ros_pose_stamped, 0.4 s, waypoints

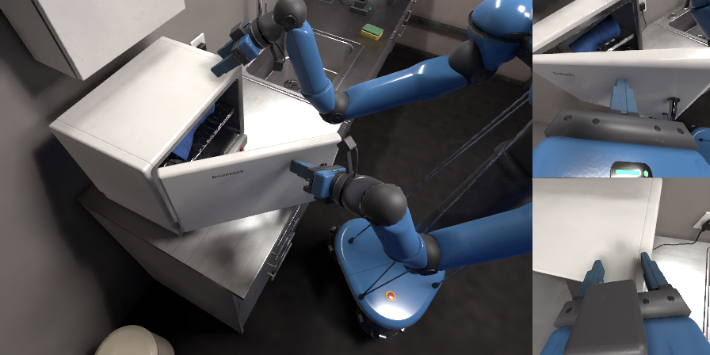R 699 -420 358, 70 -31 -64, -40 -92 0, 68. L 598 -81 299, 39 -82 -43, -88 -19 -43, 0. Camera 797 285 853, -18 -53 -83, -96 28 3
right_pose: {position: {x: 0.6991, y: -0.4199, z: 0.3584}, orientation: {x: 0.887, y: -0.185, z: 0.414, w: 0.086}}
right_gripper: {position: 0.0676}
left_pose: {position: {x: 0.5981, y: -0.0805, z: 0.2991}, orientation: {x: 0.580, y: -0.614, z: 0.508, w: 0.166}}
left_gripper: {position: 0.0000}

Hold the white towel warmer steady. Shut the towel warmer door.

right_pose: {position: {x: 0.7024, y: -0.4230, z: 0.3424}, orientation: {x: 0.896, y: -0.186, z: 0.394, w: 0.084}}
left_pose: {position: {x: 0.6110, y: -0.1782, z: 0.2991}, orientation: {x: 0.639, y: -0.545, z: 0.513, w: 0.180}}
